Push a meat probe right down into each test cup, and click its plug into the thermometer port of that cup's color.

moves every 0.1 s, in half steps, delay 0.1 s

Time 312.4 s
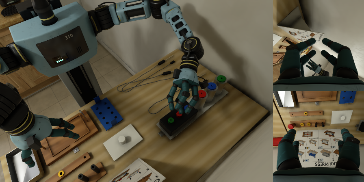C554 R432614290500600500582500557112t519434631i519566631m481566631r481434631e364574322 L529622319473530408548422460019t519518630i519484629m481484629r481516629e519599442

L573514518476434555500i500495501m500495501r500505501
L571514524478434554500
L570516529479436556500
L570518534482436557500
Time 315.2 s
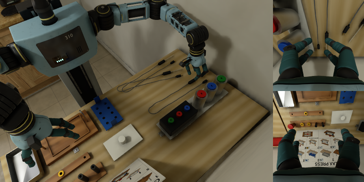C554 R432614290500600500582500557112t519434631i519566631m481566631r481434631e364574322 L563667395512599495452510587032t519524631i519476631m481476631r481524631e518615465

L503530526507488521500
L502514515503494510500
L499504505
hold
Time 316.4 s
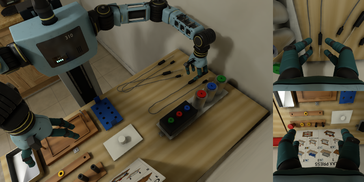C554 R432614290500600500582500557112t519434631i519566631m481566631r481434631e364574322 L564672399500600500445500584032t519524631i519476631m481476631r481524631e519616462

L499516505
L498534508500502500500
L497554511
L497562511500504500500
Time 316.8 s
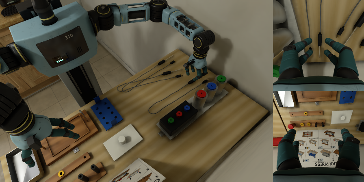C554 R432614290500600500582500557112t519434631i519566631m481566631r481434631e364574322 L564675400500600500446500584032t519524631i519476631m481476631r481524631e519617462

L499560510
L498552508
L498536504
L497524502
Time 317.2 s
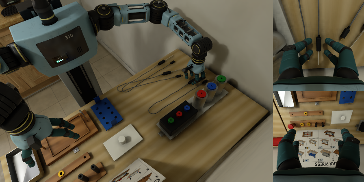C554 R432614290500600500582500557112t519434631i519566631m481566631r481434631e364574322 L564685401500600500447500585032t519524631i519476631m481476631r481524631e518619463

hold
hold
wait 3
L498502501
L498506501
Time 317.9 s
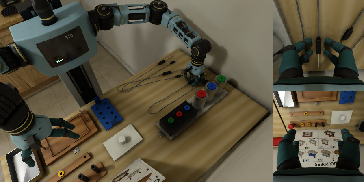C554 R432614290500600500582500557112t519434631i519566631m481566631r481434631e364574322 L564688401500600500447500585032t519524631i519476631m481476631r481524631e518620463

L498510501
L496510500
L496510500
L497510502
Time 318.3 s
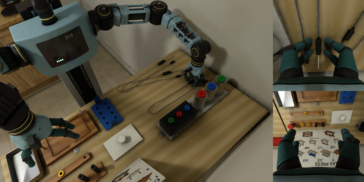C554 R432614290500600500582500557112t519434631i519566631m481566631r481434631e364574322 L564689401500600500447500585032t519524631i519476631m481476631r481524631e518620462

L498498501
hold
hold
hold
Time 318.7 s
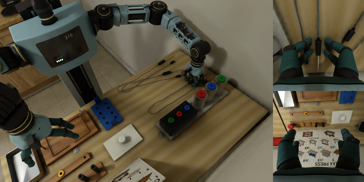C554 R432614290500600500582500557112t519434631i519566631m481566631r481434631e364574322 L564689401500600500447500585032t519524631i519476631m481476631r481524631e518620462

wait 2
Lt500497500i500503500m500503500r500497500
L496500500502500499500t500495500i500505500m500505500r500495500
Lt500495500
Lt500495500i500505500m500505500r500495500
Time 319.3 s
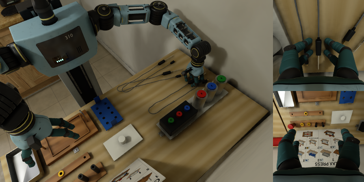C554 R432614290500600500582500557112t519434631i519566631m481566631r481434631e364574322 L564689402500600500447500585028t519522631i519478631m481478631r481522631e518620462

Lt500495500i500505500m500505500r500495500
L498500501t500495500i500505500
Lt500495500i500505500m500505500r500495500
Lt500495500i500505500m500505500r500496500
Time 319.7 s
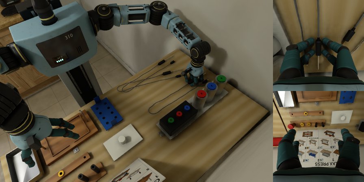C554 R432614290500600500582500557112t519434631i519566631m481566631r481434631e364574322 L564689401500600501447500585017t519516631i519483631m481483631r481516631e518621462

Lt500495500i500505500r500495500
Lt500492496i500513495m500512495r500488495
Lt500476485i500537476m500536476r500464476
Lt500464472i500550452m500549452r500451452
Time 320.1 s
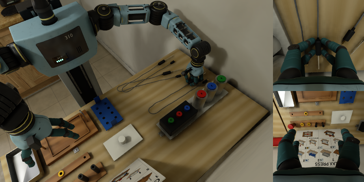C554 R432614290500600500582500557112t519434631i519566631m481566631r481434631e364574322 L564689401500600500447500585012t519513631i519485632m481486631r481514631e518620462

Lt500462468i500551443m500550443r500450444
Lt500464470m500550444r500451445
Lt499466474i500549448m500549448r500452449
Lt499476483i500536467m500546458r500454458
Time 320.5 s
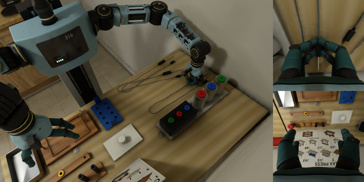C554 R432614290500600500582500557112t519434631i519566631m481566631r481434631e364574322 L564689401500600500447500585000t520504626i519496626m481488630r481512630e518620462

Lt499475482i500537465m500547456r500454456
Lt499472478i500540458m500549448r500451449
L498490501t499471476i500541455m500550445r500451445
L498468501i500541454
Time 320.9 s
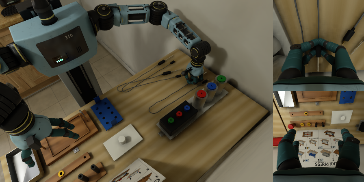C554 R432614290500600500582500557112t519434631i519566631m481566631r481434631e364574322 L564689401500600501447500585000t519504626i519496626m481487630r481512630e518620462

L499434498t499472478i500540457m500549448r500452449
L499400494t499476483i500537466m500546458r500454458
L500374488488490500500t499479487i500533473m500542466r500458466
L502358487470474501500t499476483i500537466m500546459r500455459
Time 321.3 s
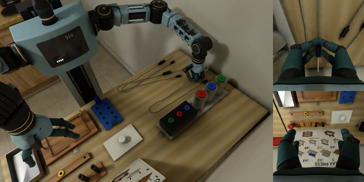C554 R433614290500600500582500557112t519434631i519566631m481566631r481434631e364574322 L564681401500600501447500585000t519504626i519495627m481487630r481512630e518619463

L505356485450460501500t499473479i500540459m500548451r500452452
L505362485436450502500t499470475i500542452m500550444r500451445
L507374484429446504500i500542453
L509388483426444503500
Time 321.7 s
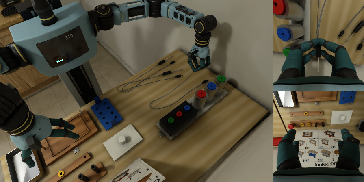C554 R432614290500600500582500557112t519434631i519566631m481566631r481434631e364574322 L565658398502598478432517572000t519504626i519495627m481487630r481512630e516614470

L511404482424444504500
L510418481422446505500
L511430480421448506500
L511438480421452506500e456486560
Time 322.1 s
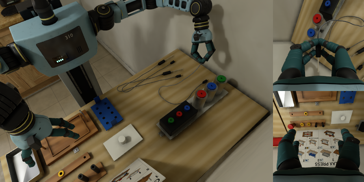C554 R432614290500600500582500557112t519434631i519566631m481566631r481434631e364574322 L567641394512581443414538535000t519504626i519495627m481487630r481512630e510609483

L512446477422454508500e462494547
L514454476424456509500
L514462471424456511500
L514466469425458513500
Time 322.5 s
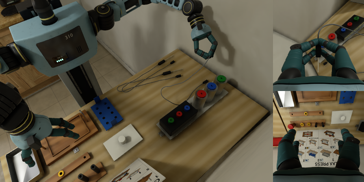C554 R432614290500600500582500557112t519434631i519566631m481566631r481434631e364574322 L570631390528551419409540494000t519504626i519495627m481487630r481512630e503607492

L516470463424458516500
L516474456426460519500
L514488453433466520500
L512508449446472519500
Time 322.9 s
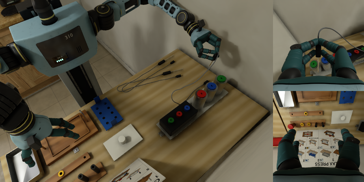C554 R432614290500600500582500557112t519434631i519566631m481566631r481434631e364574322 L573625383545518413412521459000t519504626i519495627m481487630r481512630e502608493

L508528454462482515500
L504546468
L500546484t499472477i500541456m500549448r500452448
L497530495497498499500t499475482i500537465m500546457r500454458
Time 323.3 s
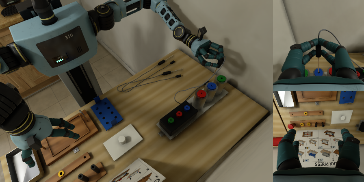C554 R432614290500600500582500557112t519434631i519566631m481566631r481434631e364574322 L575628376555501416416501445000t519504626i519495627m481487630r481512630e508611487

Lt499479487i500533473m500542466r500458467
hold
L497500499
Lr500458466
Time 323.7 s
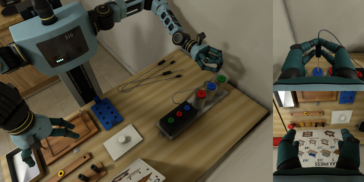C554 R432614290500600500582500557112t519434631i519566631m481566631r481434631e364574322 L576632375556500417417500444000t519504626i519495627m481487630r481512630e509612485

Lt499479486
hold
hold
L499500503496500498500
L501502502493500495500
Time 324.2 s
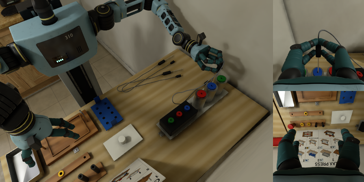C554 R432614290500600500582500557112t519434631i519566631m481566631r481434631e364574322 L576633375556500417417500444000t519504626i519495627m481487630r481512630e509612485

L501506502489500493500
L501508502489500493500
L498510501492500493500
L498510501
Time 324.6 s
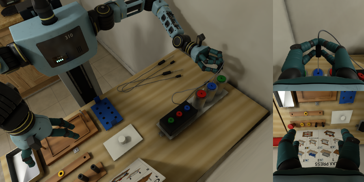C554 R432614290500600500582500557112t519434631i519566631m481566631r481434631e364574322 L576633375556495417417500444000t519504626i519495627m481487630r481512630e509612484

L497512502496500498500
L498516501
L496522500
L497530499
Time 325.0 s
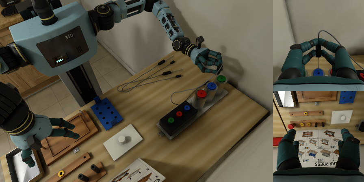C554 R432614290500600500582500557112t519434631i519566631m481566631r481434631e364574322 L576636375555491417417500444000t519504626i519495627m481487630r481512630e510613483

L496544500
L498558501
L497568502
L497570502
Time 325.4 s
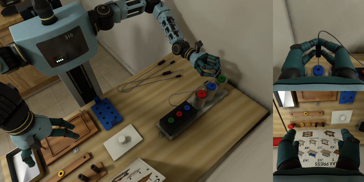C554 R432614290500600500582500557112t519434631i519566631m481566631r481434631e364574322 L576643375555491417417500444000t519504626i519495627m481487630r481512630e511614481

L496568500t499478485i500535469m500544463r500456463
L498568501t499474480i500539462m500547455r500453455
L502564499t499472477i500541456m500549448r500451449
L500554500t499470475i500542452m500550444r500451445
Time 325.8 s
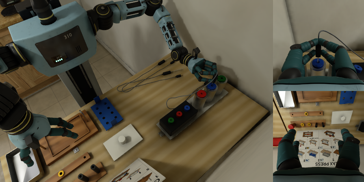C554 R431614290500600500582500557112t519434631i519566631m481566631r481434631e364574322 L576652375555490417417500444000t519504626i519495627m481487630r481512630e513617477

L498540501
L498530501
L498522501
L498518501
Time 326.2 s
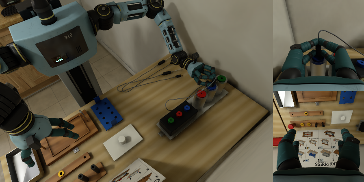C554 R432614290500600500582500557112t519434631i519566631m481566631r481434631e364574322 L576657375555490417417500444000t519504626i519495627m481487630r481512630e514619474

L498508501504500502500
L498496501
L498494501
hold
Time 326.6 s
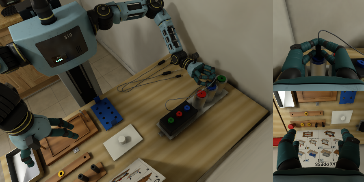C554 R432614290500600500582500557112t519434631i519566631m481566631r481434631e364574322 L576657375555490417417500444000t519504626i519495627m481487630r481512630e514619475

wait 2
Lt499474480i500539460m500548453r500453453
Lt499481487i500531475m500539471r500461471
L497496502t500493496i500512493m500516493r500485493
L498498501t500501500i500499500m500499500r500501500
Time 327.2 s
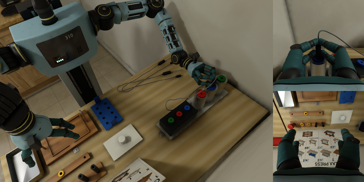C554 R432614290500600500582500557112t519434631i519566631m481566631r481434631e364574322 L576657375555491417417500444000t519504626i519495627m481487630r481512630e514618475

Lt500503500i500497500m500497500r500503500
L496498505t500504500i500495500m500495499r500504499
L487498517t500520504i500478503m500483500r500517500
L473494534502500499500t500533505i500460503m500471500r500530500
L461482552509502495500t499534504i500463503m500473501r500529501
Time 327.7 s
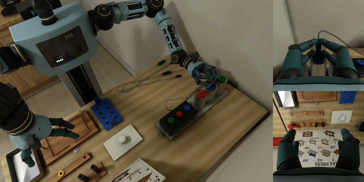C554 R432614290500600500582500557112t519434631i519566631m481566631r481434631e364574322 L576657376556491417417500444006t519511627i519489628m481481630r481518630e514618476

L452470562517506490500i500476501r500519500
L455464562537510481500t499511500i500491500e451462579
L461466557557514475500e441462578
L473474545571516471500t500502500i500499500
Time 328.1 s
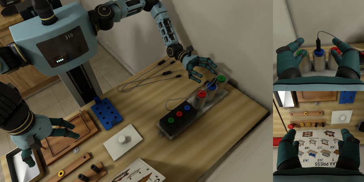C554 R432614290500600500582500557112t519434631i519566631m481566631r481434631e364574322 L570654385554497416416509446073t518544631i519455631m481455631r481545631e508612486

L481482536575518471500
L490492527575518474500
L498498524572514477500e489448504
L504504519572512482500e503432485
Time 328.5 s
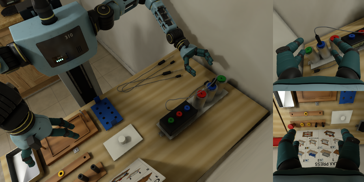C554 R432614290500600500582500557112t519434631i519566631m481566631r481434631e364574322 L566651391547523415416541465075t518546631i519454631m481454631r481546631e500607495

L505508513572512484500e510442478
L504512507574514488500
L507514508573514491500
L509518508574516492500
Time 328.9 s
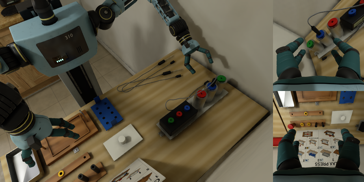C554 R432614290500600500582500557112t519434631i519566631m481566631r481434631e364574322 L567653394545552427420559492075t518546631i519454631m481454631r481546631e501598493

L510522510573516495500
L512524509574516497500
L512526509575516499500
L511528512577518502500
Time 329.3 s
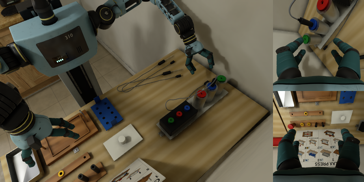C554 R432614290500600500582500557112t519434631i519566631m481566631r481434631e364574322 L570658396542576450423559525075t518546631i519454631m481454631r481546631e506602487

L511530512578522504500
L508530514577526507500
L506530515578528508500
L504528516575530510500
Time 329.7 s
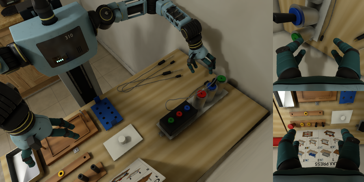C554 R432614290500600500582500557112t519434631i519566631m481566631r481434631e364574322 L572663399537591482428540556075t518546631i519454631m481454631r481546631e514616475

L502526515568530510500
L498524513555526508500
L496522514541520507500
L497516511525512504500
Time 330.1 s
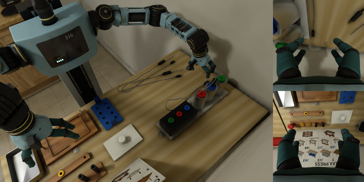C554 R432614290500600500582500557112t519434631i519566631m481566631r481434631e364574322 L573668402531594513438510578075t518546631i519454631m481454631r481546631e518625461

hold
hold
hold
hold
